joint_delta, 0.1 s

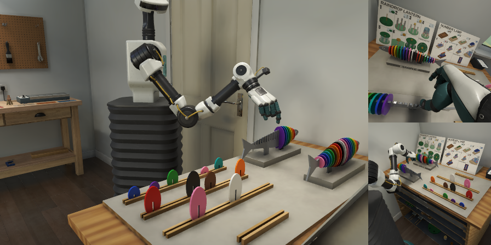R joints 33 3 99 -21 -97 56, 562 -314 200, 26 14 -95, 50 -87 1, 37, tips 15 11 124, 15 83 126, 6 43 74, -10 40 65, -21 39 59. Torso joints 414. Base. Camera 351 -1474 439, -12 97 -22, 99 12 -1

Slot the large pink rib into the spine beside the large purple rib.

R467589534536449583502t500498500i500501500m500500501r500500500l500500500 B500500500
